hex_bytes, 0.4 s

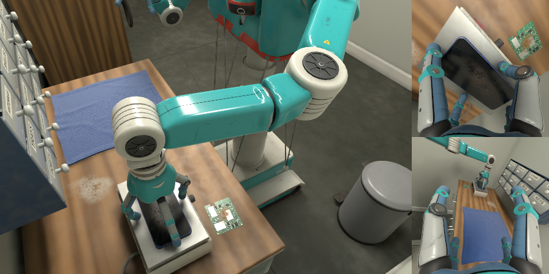R -196 312 861, 17 28 -94, -93 36 -7, 126, tips 0 -73 123, 72 0 123, 0 72 123, -72 0 123. L -101 496 283, 0 100 1, 89 -1 46, 79, tips 0 47 123, 84 0 118, 0 -46 123, -85 0 117. Camera 586, -2 73 68, 100 2 0

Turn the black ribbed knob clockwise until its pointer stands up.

8008008008008008000008008008008008008008008008008008008008008037AC8008008005908008008008698007B88008008007CA8007D6
